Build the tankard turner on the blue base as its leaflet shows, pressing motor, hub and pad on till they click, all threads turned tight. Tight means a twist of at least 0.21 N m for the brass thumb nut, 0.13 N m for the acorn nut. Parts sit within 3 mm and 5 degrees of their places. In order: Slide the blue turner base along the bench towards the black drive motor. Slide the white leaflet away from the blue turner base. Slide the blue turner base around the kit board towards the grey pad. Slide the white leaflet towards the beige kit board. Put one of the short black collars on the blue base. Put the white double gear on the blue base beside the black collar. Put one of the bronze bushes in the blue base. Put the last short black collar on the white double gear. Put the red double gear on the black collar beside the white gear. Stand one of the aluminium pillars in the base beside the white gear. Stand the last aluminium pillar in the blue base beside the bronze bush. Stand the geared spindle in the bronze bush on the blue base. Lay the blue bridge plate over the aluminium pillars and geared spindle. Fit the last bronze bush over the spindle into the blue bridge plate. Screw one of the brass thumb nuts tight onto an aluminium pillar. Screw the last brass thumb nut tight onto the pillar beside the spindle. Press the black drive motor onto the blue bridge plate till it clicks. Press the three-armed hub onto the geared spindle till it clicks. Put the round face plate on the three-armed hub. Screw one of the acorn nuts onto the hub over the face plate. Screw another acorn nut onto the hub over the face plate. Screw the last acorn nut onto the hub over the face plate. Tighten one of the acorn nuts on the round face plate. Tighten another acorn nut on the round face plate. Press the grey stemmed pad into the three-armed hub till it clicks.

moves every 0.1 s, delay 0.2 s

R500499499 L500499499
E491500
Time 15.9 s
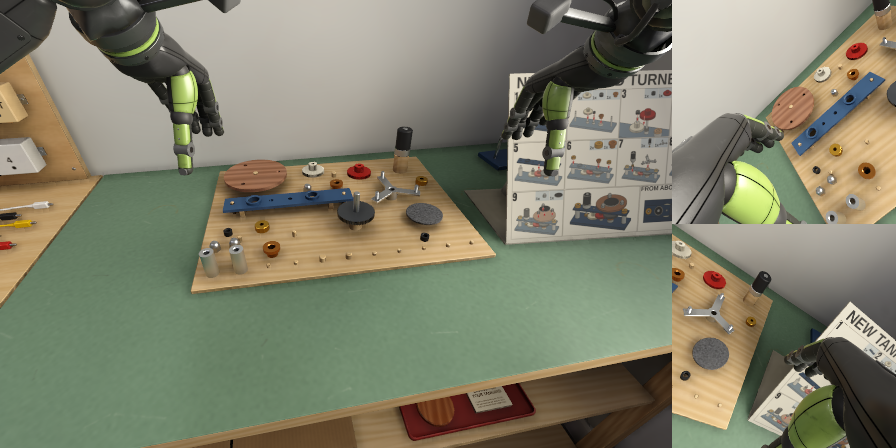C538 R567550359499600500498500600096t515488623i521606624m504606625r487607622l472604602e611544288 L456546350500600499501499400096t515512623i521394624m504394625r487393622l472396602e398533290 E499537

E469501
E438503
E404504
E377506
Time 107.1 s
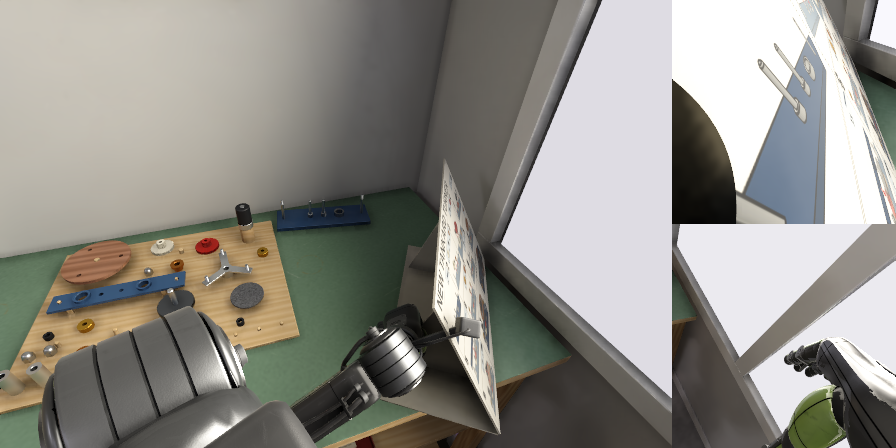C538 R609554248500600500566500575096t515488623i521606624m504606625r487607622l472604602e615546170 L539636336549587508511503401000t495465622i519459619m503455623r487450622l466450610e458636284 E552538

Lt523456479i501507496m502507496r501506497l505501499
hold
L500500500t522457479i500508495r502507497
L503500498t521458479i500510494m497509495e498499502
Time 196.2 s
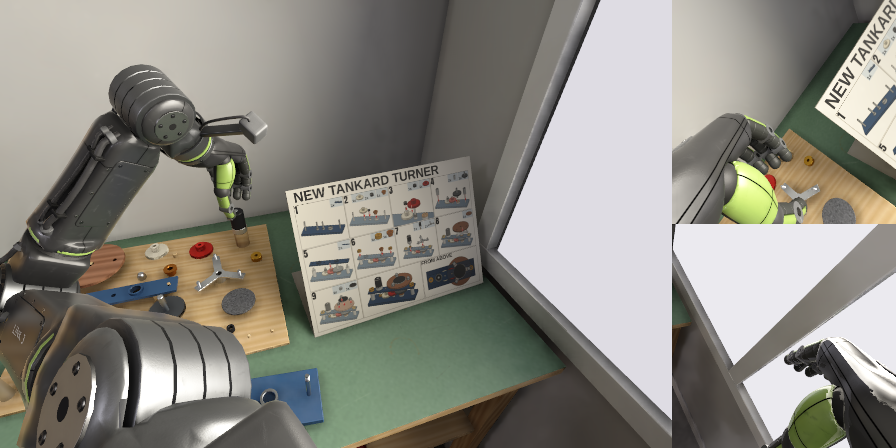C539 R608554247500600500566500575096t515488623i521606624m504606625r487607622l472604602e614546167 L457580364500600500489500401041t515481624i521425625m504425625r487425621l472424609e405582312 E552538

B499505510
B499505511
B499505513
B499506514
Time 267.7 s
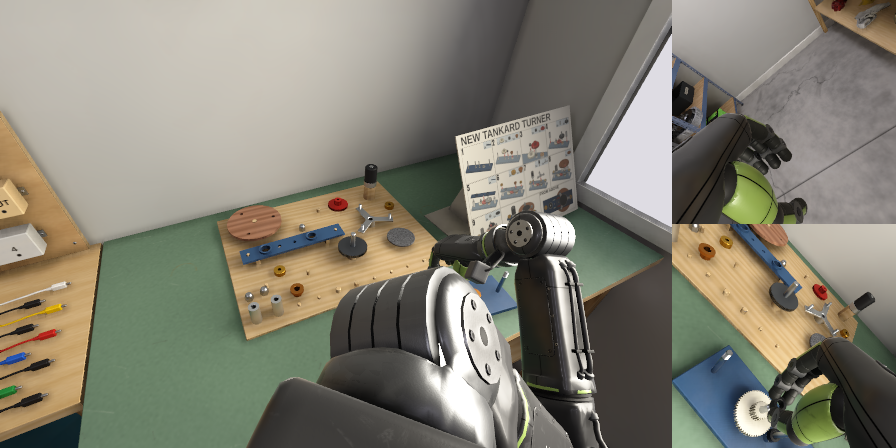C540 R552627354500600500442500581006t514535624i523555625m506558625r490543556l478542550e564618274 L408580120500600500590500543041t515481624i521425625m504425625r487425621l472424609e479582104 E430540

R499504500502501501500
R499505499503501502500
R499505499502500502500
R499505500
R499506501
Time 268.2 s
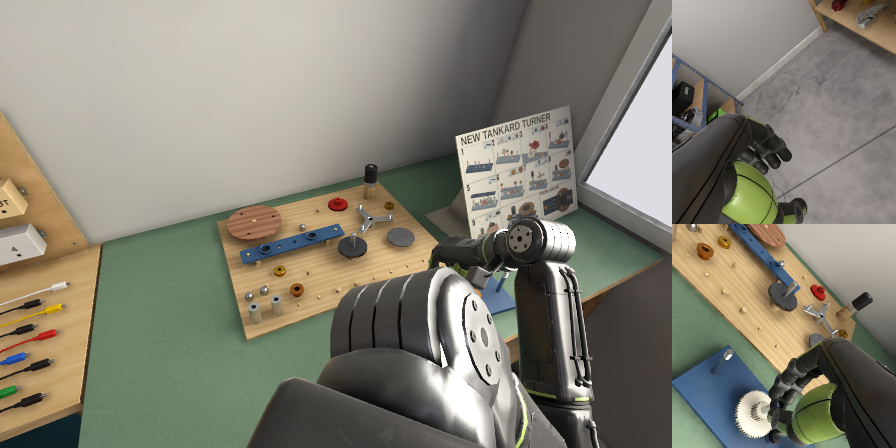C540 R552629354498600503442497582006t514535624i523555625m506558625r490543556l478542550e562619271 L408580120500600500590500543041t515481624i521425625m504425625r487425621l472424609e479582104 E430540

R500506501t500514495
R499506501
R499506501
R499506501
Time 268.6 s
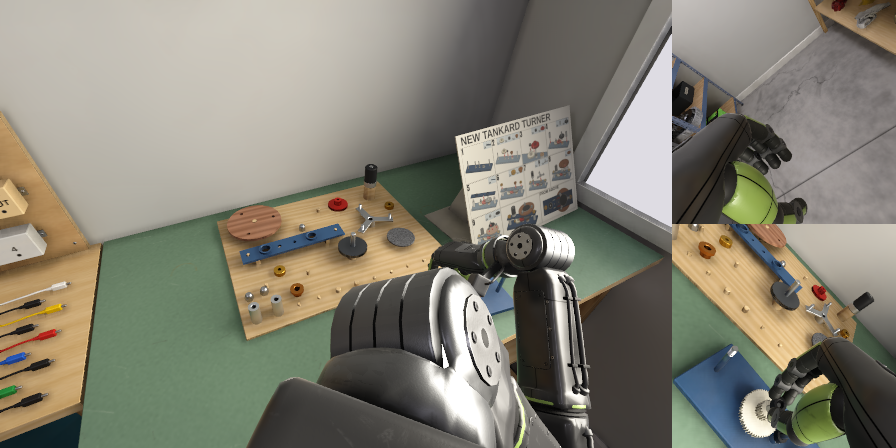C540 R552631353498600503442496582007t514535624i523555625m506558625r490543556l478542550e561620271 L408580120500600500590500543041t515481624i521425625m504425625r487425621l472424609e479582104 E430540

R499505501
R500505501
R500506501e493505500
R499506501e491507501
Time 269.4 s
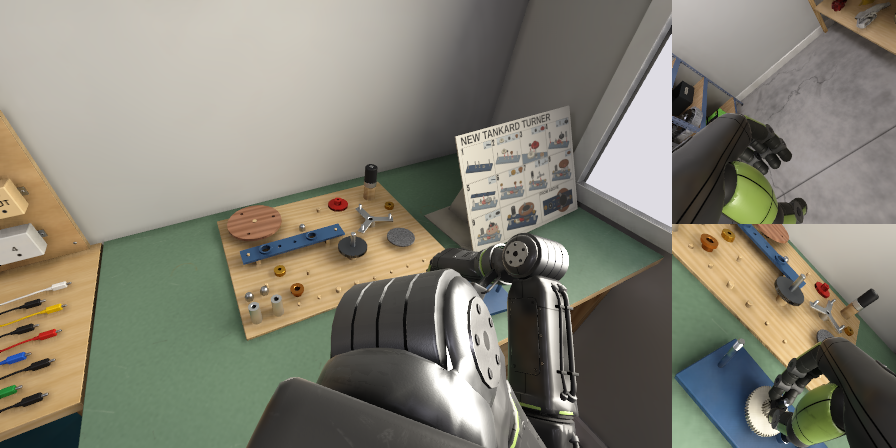C540 R552635354498600504442496582007t514534624i523554625m506557625r490543556l478542550e558622271 L408580120500600500590500543041t515481624i521425625m504425625r487425621l472424609e479582104 E430540

hold
hold
hold
Rt500508498i500497499m500496498
Rt501500500i500499500m500499500
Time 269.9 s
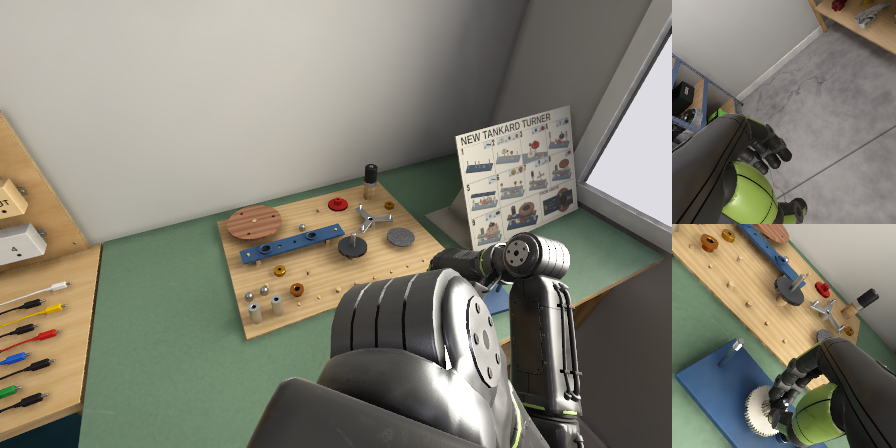C540 R552635353498600503442496582007t514534624i523554625m506558625r490543556l478542550e558621270 L408580120500600500590500543041t515481624i521425625m504425625r487425621l472424609e479582104 E430540

Rt500498500i500502500m500502500
Rt500496500i500504500m500504500
Rt500490500i501513500m500511500r500499502l500499501
Rt501485500i501521500m500517500r500497503l501498505
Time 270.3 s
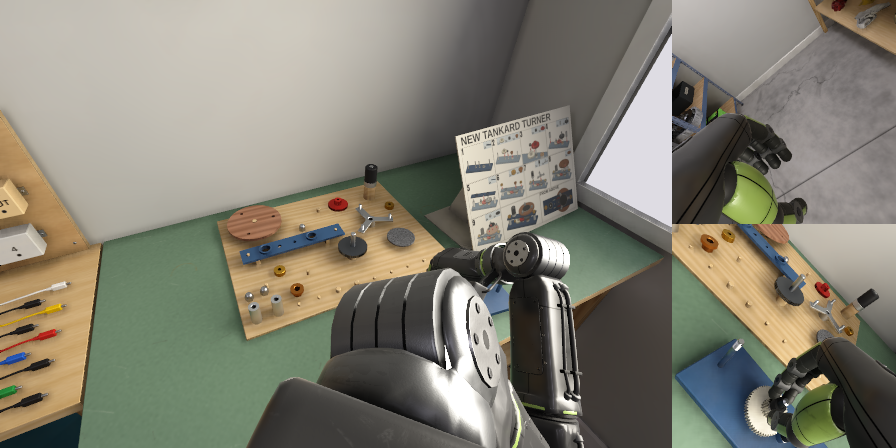C540 R552635353498600503442496582011t514532625i523556625m506560625r490543556l478542550e558621270 L408580120500600500590500543041t515481624i521425625m504425625r487425621l472424609e479582104 E430540

Rt501490500i500515500m500512500r500498506l500499504
Rm501505500r500499504l501498504
Rl500499504
Rr500500502l501499504
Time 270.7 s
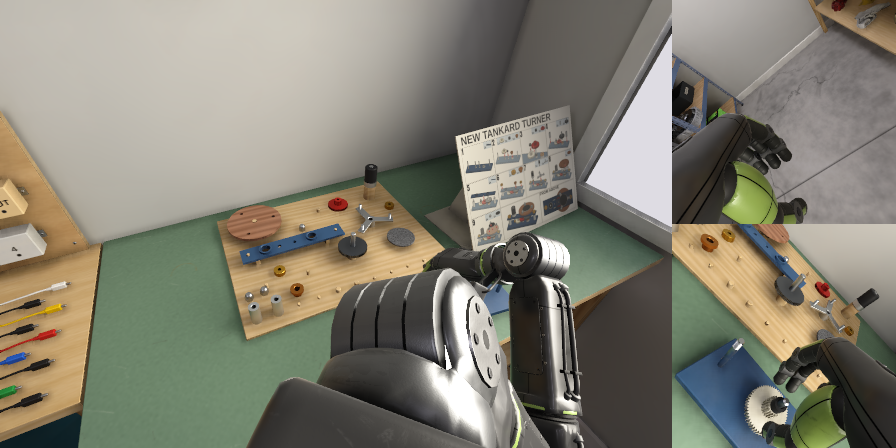C540 R552635353498600503442496582040t514520625i524574625m506574625r490540561l478540555e558621270 L408580120500600500590500543041t515481624i521425625m504425625r487425621l472424609e479582104 E430540

Rr500500502l500501503
Rr500500502l501500502
R499495501r500500502
R499486501r500500502
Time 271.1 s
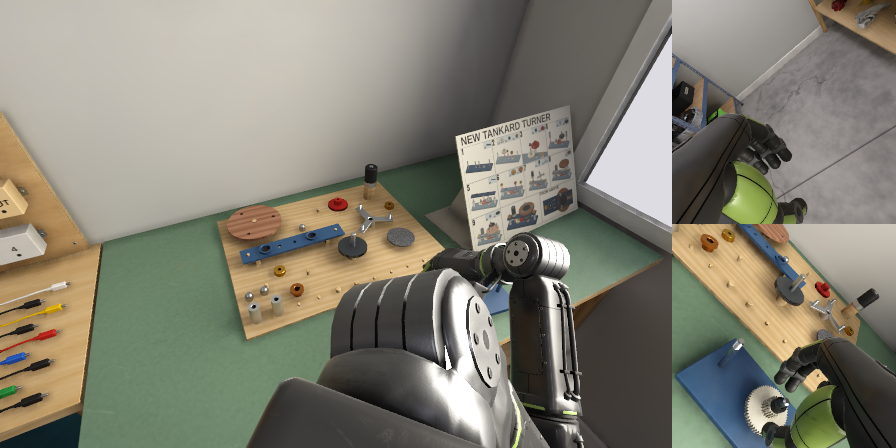C540 R552635353498600503442496582039t514519625i524574625m507574625r490540563l478539559e558621270 L408580120500600500590500543041t515481624i521425625m504425625r487425621l472424609e479582104 E430540

R499480509500501500500r500500502
R498479522500503500500
R497485537499504500500
R497495549499506500500
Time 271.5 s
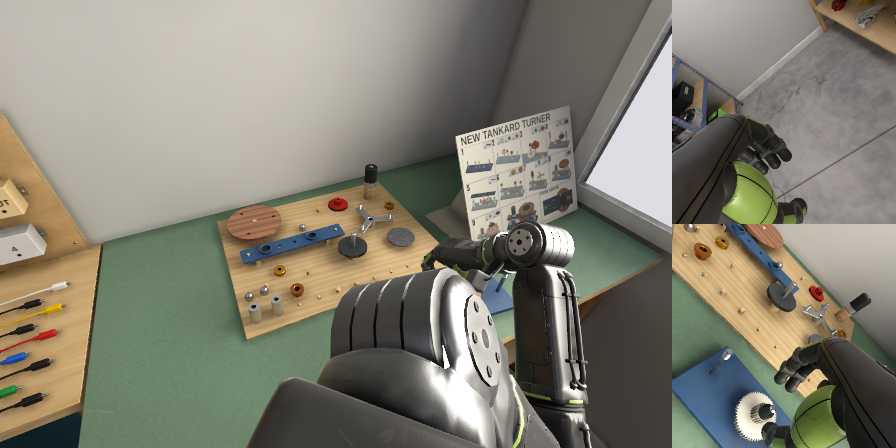C540 R552628358498600504444496583039t514519625i524574625m507574625r490540566l479539560e562619276 L408580120500600500590500543041t515481624i521425625m504425625r487425621l472424609e479582104 E430540

R497502555500507500500
R496503556500507500500e497496545
R495503556500507499500e494495546
R493503555500508499500
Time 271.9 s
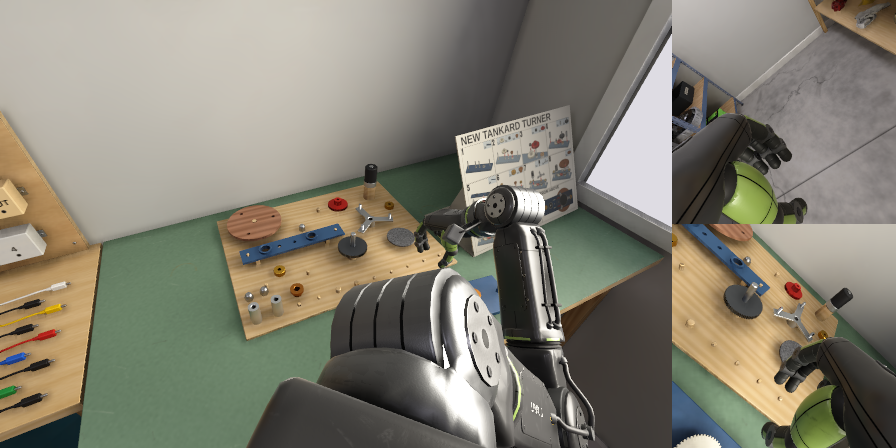C540 R550627379498600502452497588039t514520625i524574625m507574625r490540566l479539560e564617295 L408579120500600500590500543041t515481624i521425625m504425625r487425621l472424609e479582103 E430540

R489503555500508499500
R485503554501508499500
R479503551501508499500
R473503548500508500500
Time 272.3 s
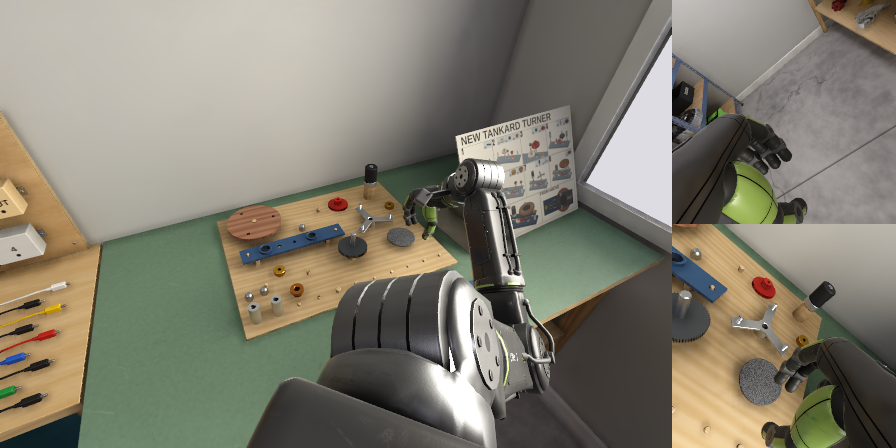C540 R546629403499600501462498592039t514520625i524574625m507574625r490540566l479539560e560613314 L408579120500600500590500543041t515481624i521425625m504425625r487425621l472424609e479582103 E430540

R467503545500508500500
R462503541501508499500
R458503538501507499500
R456503534501507500500
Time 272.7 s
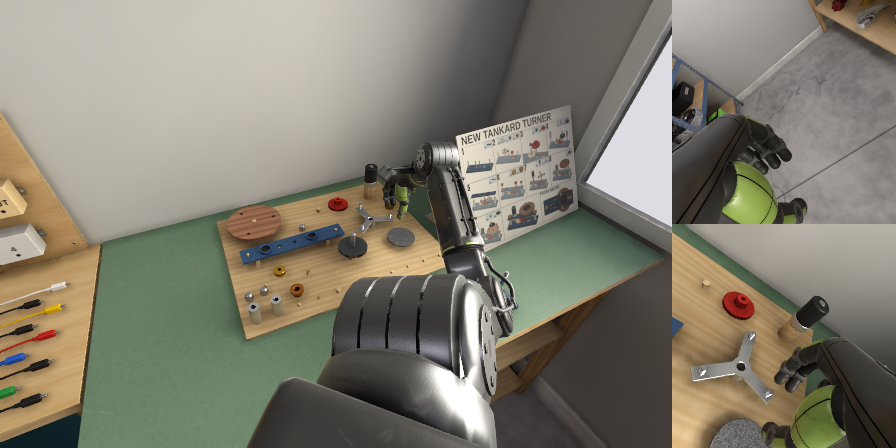C541 R533630422499600500473500596039t514520625i524574625m507574625r490540566l479539560e551607330 L409579120500600500590500543041t515481624i521425625m504425625r487425621l472424609e479582103 E430540

R454503532501507500500
R453503532500507500500
R455502531500507500500
R458502529500507500500
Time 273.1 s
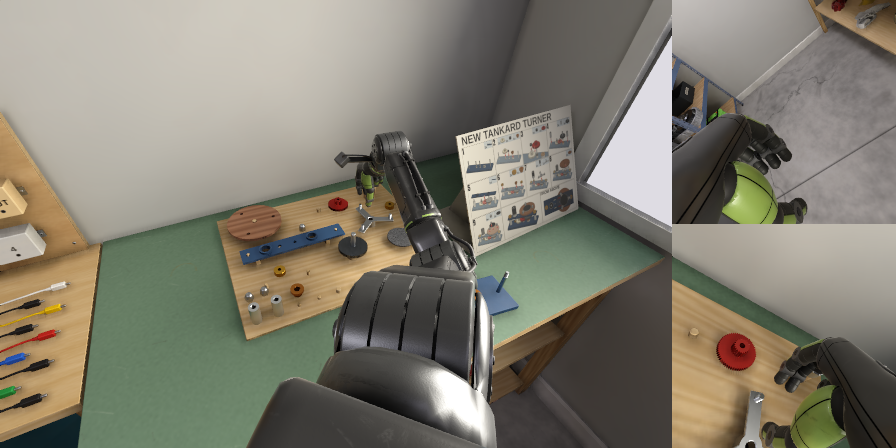C541 R514632437500600500483500599039t514520625i524574625m507574625r490540566l479539560e539601343 L409579120500600500590501543041t515481624i521425625m504425625r487425621l472424609e480582103 E430540

R469505521501505500500
R483510511
R493511503501501500500
R497506500
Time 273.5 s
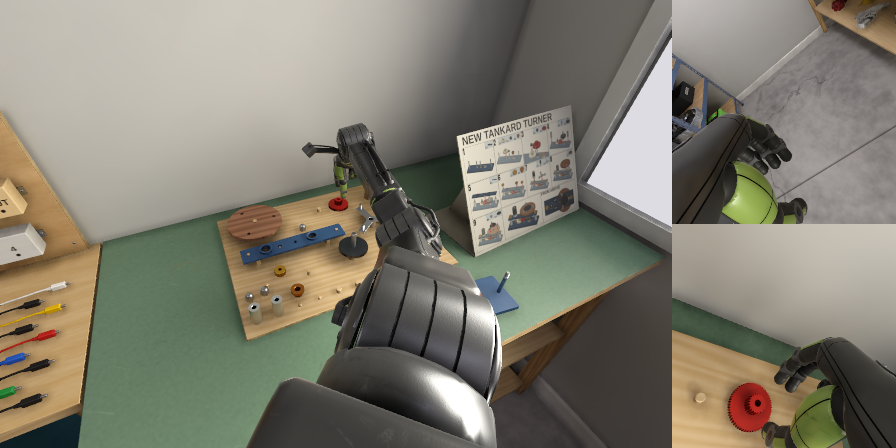C541 R501634446501600500490500600039t514520625i524574625m507574625r490540566l479539560e528594350 L409579120500600500590500543041t515481624i521425625m504425625r487425621l472424609e480582103 E430540

hold
hold
hold
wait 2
R500498498
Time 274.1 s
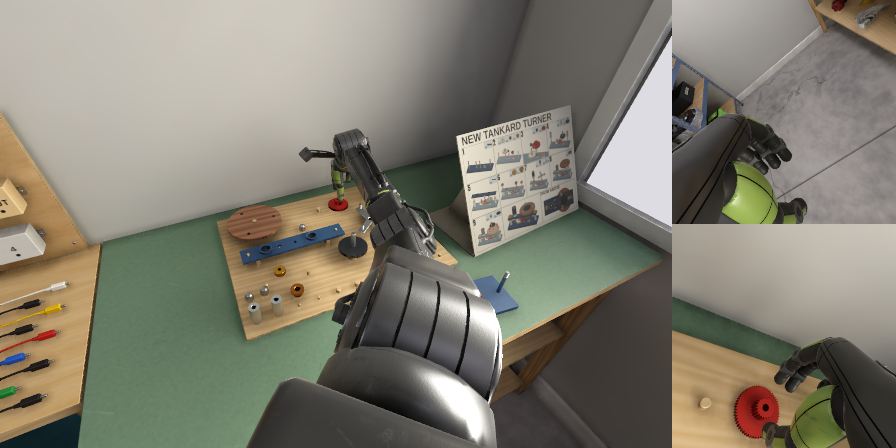C541 R500636446500600500491500600039t514520625i524574625m507574625r490540566l479539560e527595350 L409579120500600500590500543041t515481624i521425625m504425625r487425621l472424609e480582103 E430540

hold
hold
hold
R498506499t501504500i500496500m500496500
R497514498500500501500
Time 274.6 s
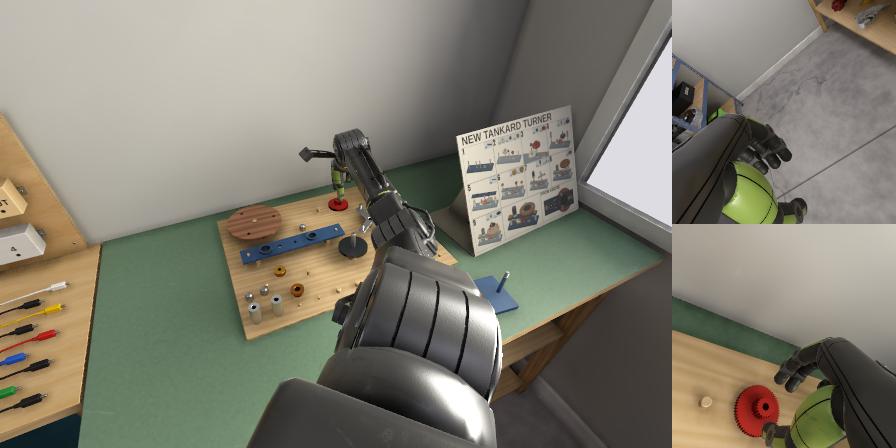C541 R501636446500600500491500600039t514520625i524574625m507574625r490540566l479539560e528595350 L409579120500600500590500543041t515481624i521425625m504425625r487425621l472424609e480582103 E430540

R497516498t501501500i500499500m500499500
R499512499t500505499i500499500m500498499
R500505500t500501500i500501500m500499500
Rt500506499i500498500m500497499
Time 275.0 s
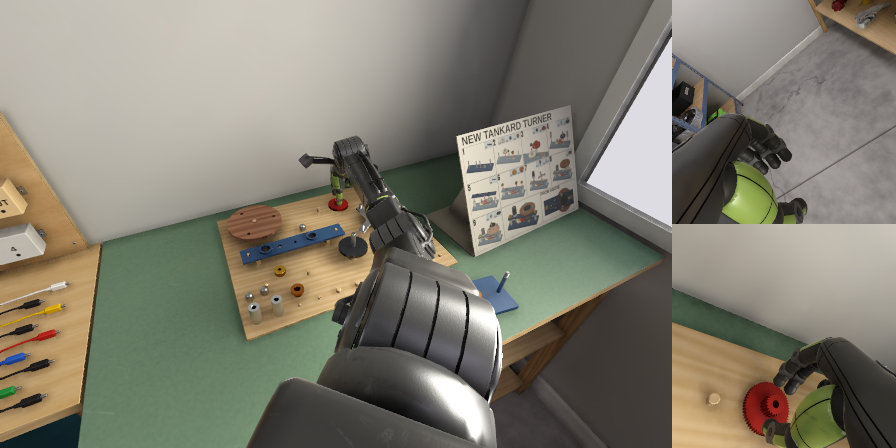C541 R500642445499600500491500600034t515522625i524571625m507571625r490540566l479539560e527597349 L409579120500600500590500543041t515481624i521425625m504425625r487425621l472424609e480582103 E430540

Rt501509498i499495499m500495499r500500497l500500498
Rt500499500i500499500m500501500r500500501l500501500
Rt500502501i500497501m500497501r500500501
Ri501498501m500497501l500500501
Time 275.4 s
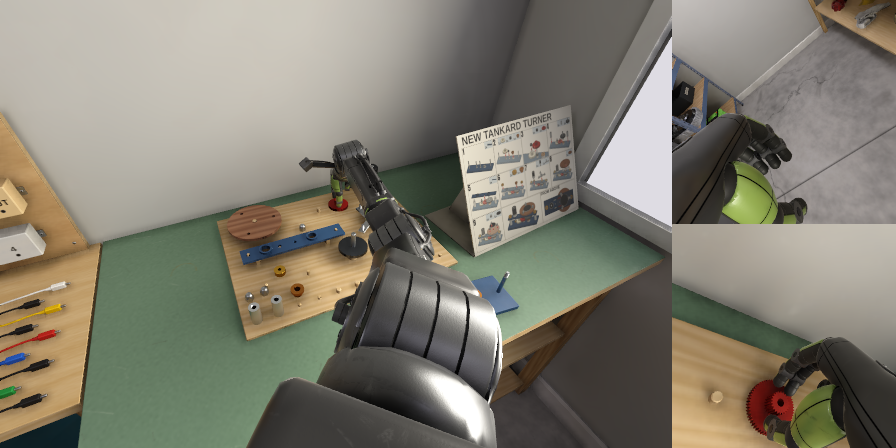C541 R500643445499600500491500600023t516530623i523568625m507567624r490540564l479539559e527597349 L409579120500600500590500543041t515481624i521425625m504425625r487425621l472424609e480582103 E430540

Ri500496500
Rt500504500i500494500m500495500
Rt499505500i500494500m500495500
Ri500495500m500495500
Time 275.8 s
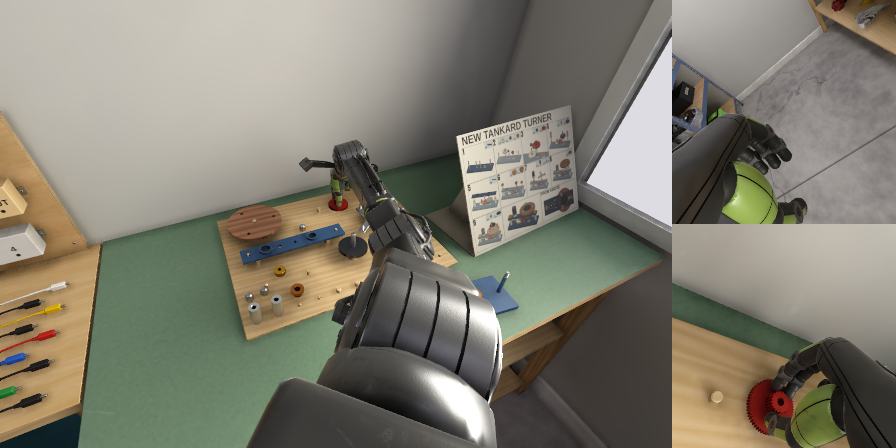C541 R500643445499600500491500600020t516530625i524566625m506564625r490540566l479539560e527597349 L409579120500600500590500543041t515481624i521425625m504425625r487425621l472424609e480582103 E430540

Rt499500500i500494500m500501500
Rt500506498i499497499m500498499
Rt501513496i499495498m499495497r500500497l500500498
Rt502515495m499493497l501500497
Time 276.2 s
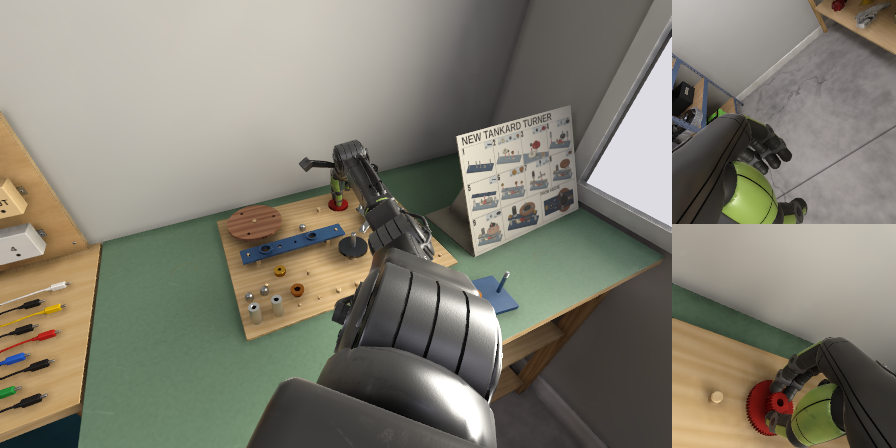C541 R500642445499600500491500600016t515530625i524561626m507562626r490540566l479539560e527597349 L409579120500600500590500543041t515481624i521425625m504425625r487425621l472424609e480582103 E430540

Rt502513496i499495498r500500497
Ri499494498r500500497l501501497
Rm500493498r500500497
Rr500500497l500500498
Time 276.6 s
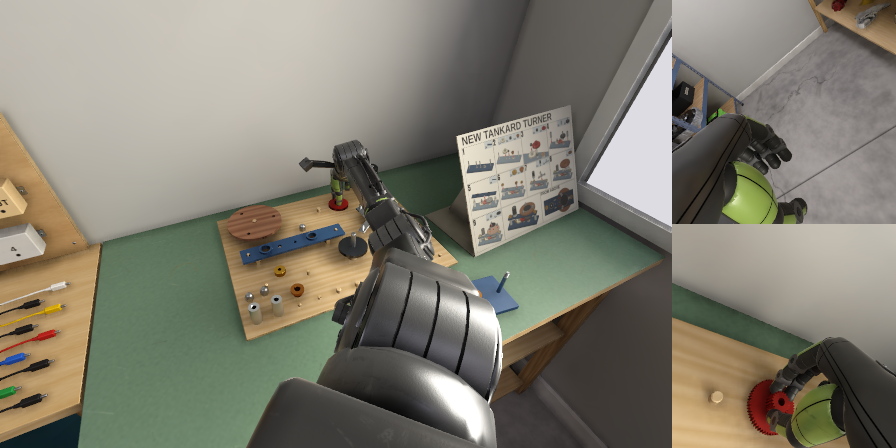C541 R500643445499600500491500600013t515533624i524561625m506562625r490540563l479539557e527597349 L409579120500600500590500543041t515481624i521425625m504425625r487425621l472424609e480582103 E430540

Rr500500497l500500498
R499498499
R499489499m500493497r500501497l500501498
R501479498
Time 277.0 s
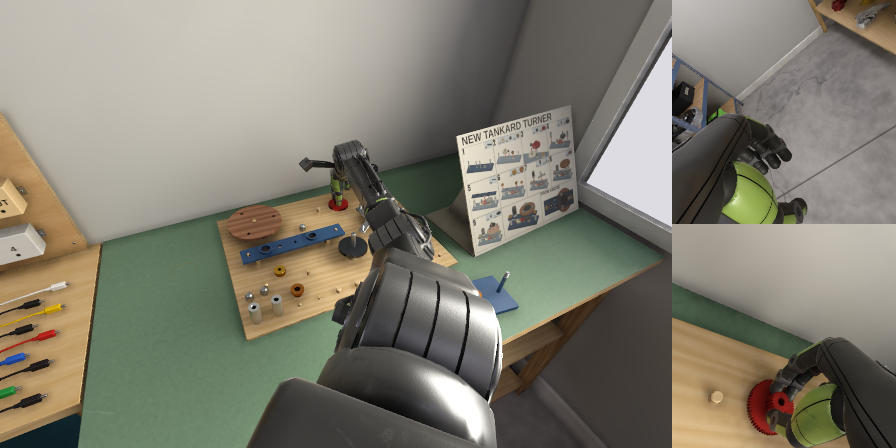C541 R500642445499600500491500600013t515533624i524561625m506561626r490540559l479540554e527597349 L409579120500600500590500543041t515481624i521425625m504425625r487425621l472424609e480582103 E430540

R506471490500499500500
R512471479499497500500r499501499l500501499
R521480465499496500500t501513496i499493498l500501499
R529489455500495500500t501514496m500492497
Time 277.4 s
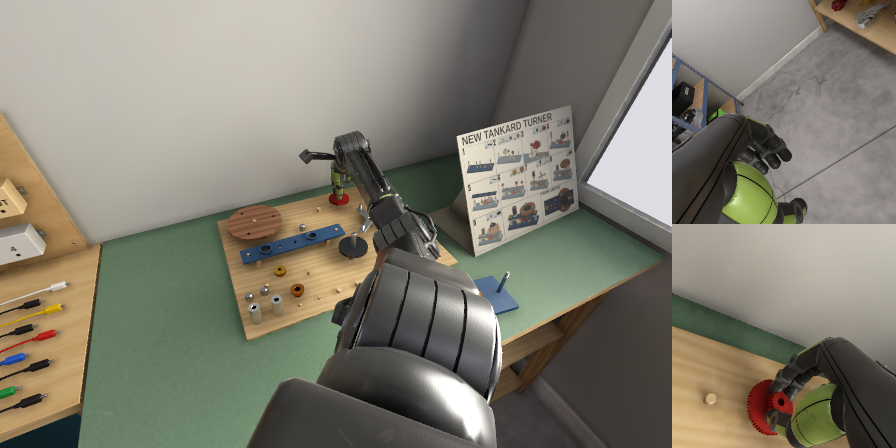C541 R502633442499600500490500599013t516533624i524561625m506561625r490541557l479541552e533598347 L409579120500600500590500543041t515481624i521425625m504425625r487425621l472424609e480582103 E430540

R534494450500494500500t501516495i498492497m500491496r500501499
R534494451499494500500t501517494i498492497
R533494451499494499500r500501499
R533494451499494499500
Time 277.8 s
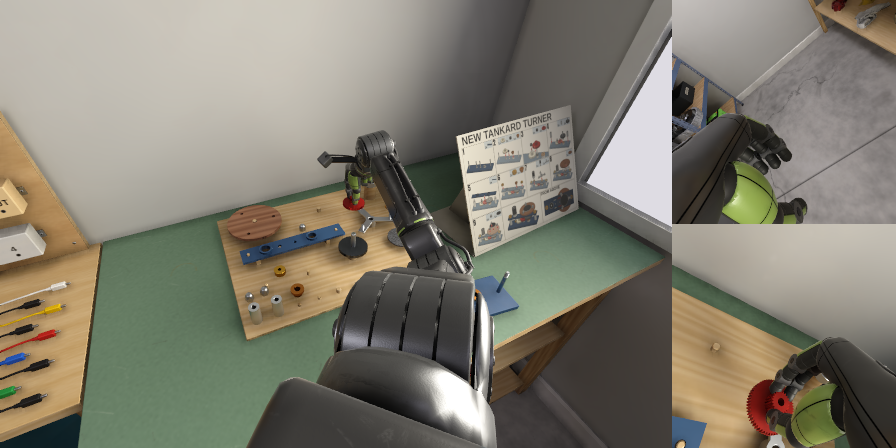C541 R515629424499600501482499598013t515533624i524560625m506561625r490542556l478541551e547609332 L409579120500600500590501543041t515481624i521425625m504425625r487425621l472424609e480582103 E430540

R533495450499495500500
R533495450499495500500
R533495450498494499500
R533495451498494500500
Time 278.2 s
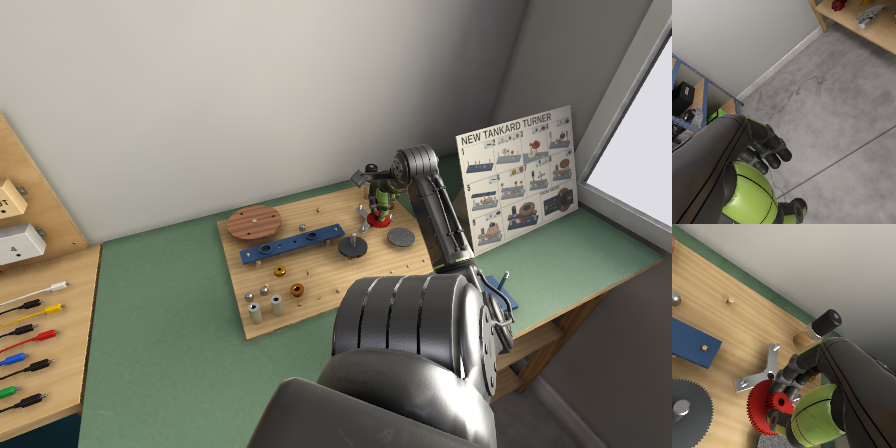C541 R529626403499600501475499597013t515533624i524560625m506561625r490543556l478541551e557615315 L409579120500600500590501543041t515481624i521425625m504425625r487425621l472424609e480582103 E430540

R533495451499494500500
R533495451499494500500
R533495451499494500500
R532495451499494500500
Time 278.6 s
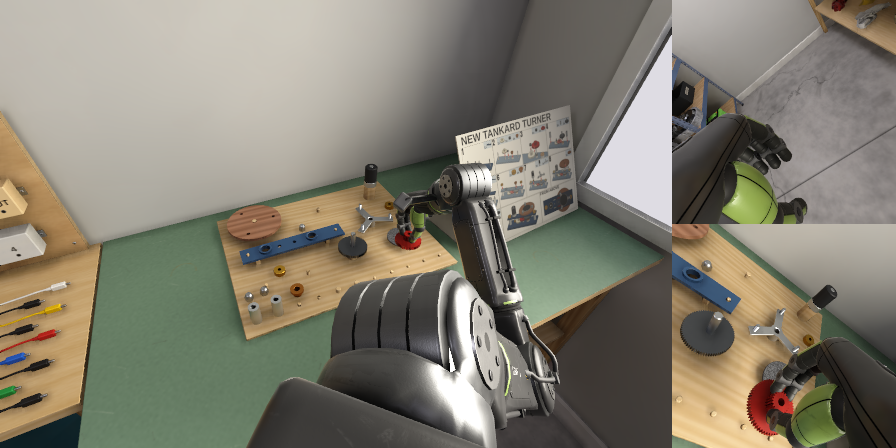C540 R544624382500600501466499594013t515533624i524560625m506561625r490543556l478541551e564617297 L409579120499600500590501543041t515481624i521425625m504425625r487425621l472424609e479582103 E430540

R531495453499495500500
R527497459499496500500
R518504474499497500500
R508510488499498500500
